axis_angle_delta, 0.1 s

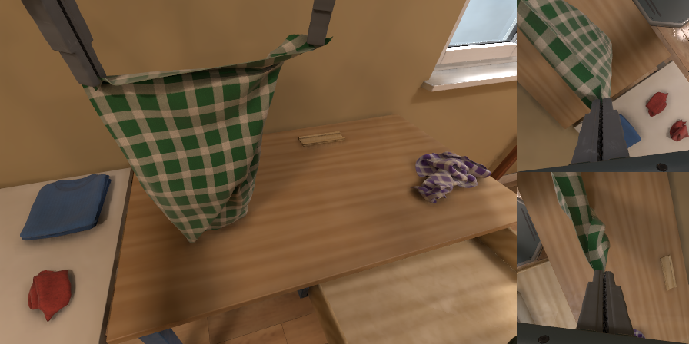R 486 -196 1309, 21 -2 -98, 88 -43 20, 2. L 482 106 1281, 21 0 -98, -84 50 -18, 2. Base. Head -14 41. Camera 136 -21 1385, 73 -19 -66, -25 -97 0

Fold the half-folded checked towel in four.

right position: -0.1 0.2 2.8; rotation: -0.20 -0.30 0.93 4.3; gripper: 0.0
left position: -0.2 0.5 3.8; rotation: -0.13 -0.52 0.85 1.8; gripper: 0.0
base: 0.0 0.0 0.0
head: -0.1 0.0
